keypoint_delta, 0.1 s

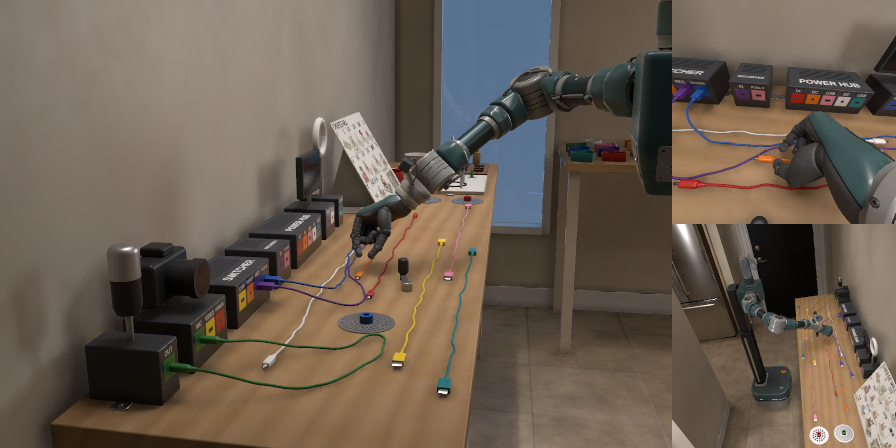R 54 405 1472, -25 86 -45, -87 0 49, 4, tips 15 33 123, 16 60 124, 6 44 74, -10 40 66, -21 39 59. Base. Camera 454, 0 23 97, 100 2 0

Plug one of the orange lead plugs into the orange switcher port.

R486509495514499497519499487t502519494i503482493m500500498r500500497l500500498 B500500500
